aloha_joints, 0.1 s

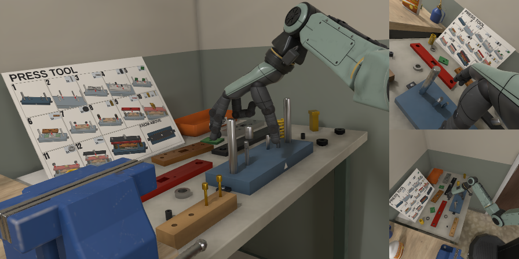R joints 42 17 94 32 -87 -48, 563 -277 89, 3 3 -100, 98 20 4, 115, tips 19 -13 147, 31 126 149, 8 126 150, -14 49 80. Torso joints 730. Base. Camera 167 406 306, 60 -76 -24, -80 -60 -8
[0.739, 0.297, 1.639, 0.550, -1.519, -0.843, 1.00, 0.019, -0.013, 0.147, 0.031, 0.126, 0.149, 0.008, 0.126, 0.150, -0.014, 0.049, 0.080, 0.730, 0.000, 0.000, 0.000]

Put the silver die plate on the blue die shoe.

[0.739, 0.309, 1.673, 0.549, -1.558, -0.819, 0.88, 0.019, -0.001, 0.149, 0.031, 0.117, 0.150, 0.008, 0.119, 0.150, -0.014, 0.049, 0.079, 0.730, 0.000, 0.000, 0.000]
